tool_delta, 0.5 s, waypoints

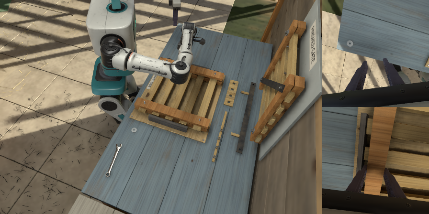R 138 954 994, -2 100 0, -36 0 -93, 49. L 97 896 1359, 0 100 0, 5 0 -100, 48. Base. Camera 1023, 0 81 58, 100 0 0

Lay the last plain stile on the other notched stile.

R501501505500500500489 L500500500 B500500500
